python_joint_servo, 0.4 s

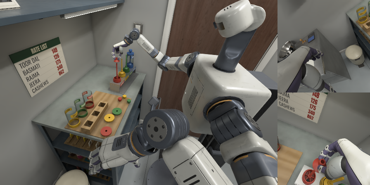R joints 33 56 4 95 58 -87 22, 573 -480 1147, 11 24 -97, 96 -26 5, 11, tips 15 33 124, 24 59 125, 6 59 125, -10 42 56, -22 41 52. L joints 121 88 -97 140 -100 82 -127, 401 310 1185, 0 0 -100, -100 0 0, 96, tips 15 12 123, 21 -106 124, 4 -106 125, -13 -107 122, -28 -104 102. Torso joints 779. Base. Camera 350 499 1589, 2 -79 -61, -99 -9 7
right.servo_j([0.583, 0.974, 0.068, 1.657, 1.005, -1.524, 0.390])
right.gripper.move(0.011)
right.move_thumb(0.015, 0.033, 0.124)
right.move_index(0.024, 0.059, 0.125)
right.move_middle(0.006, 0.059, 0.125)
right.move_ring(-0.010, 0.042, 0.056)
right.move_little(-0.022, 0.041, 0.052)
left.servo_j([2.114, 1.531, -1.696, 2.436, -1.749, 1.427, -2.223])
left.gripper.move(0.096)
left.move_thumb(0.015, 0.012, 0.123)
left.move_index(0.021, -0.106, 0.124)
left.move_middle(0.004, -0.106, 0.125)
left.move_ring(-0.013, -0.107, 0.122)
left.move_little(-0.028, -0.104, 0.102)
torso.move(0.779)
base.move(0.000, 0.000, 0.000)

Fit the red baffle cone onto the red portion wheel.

right.servo_j([0.550, 0.967, 0.082, 1.663, 0.996, -1.500, 0.388])
right.gripper.move(0.000)
right.move_thumb(0.016, 0.043, 0.121)
right.move_index(0.023, 0.053, 0.123)
right.move_middle(0.006, 0.055, 0.123)
right.move_ring(-0.011, 0.042, 0.056)
right.move_little(-0.021, 0.041, 0.052)
